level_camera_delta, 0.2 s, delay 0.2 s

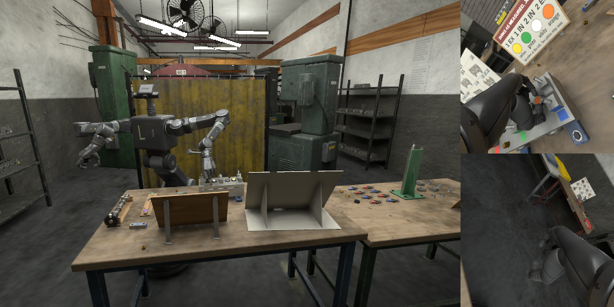R -784 387 1156, -8 99 8, -68 0 -73, 18, tips 17 24 107, 17 70 108, 6 43 74, -10 40 66, -22 39 60. L -136 488 1204, 10 99 2, -14 0 99, 10, tips 18 -29 106, 18 -64 109, 6 -45 64, -10 -41 58, -21 -41 52. Base. Camera 590, 0 26 97, 100 1 0

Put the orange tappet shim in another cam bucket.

R500500500500500500501t500500500i500500500m500500499r500499499l500499499 L500495500500500500508t499506500i499493499m500501504r500500502l500501502 B500500500
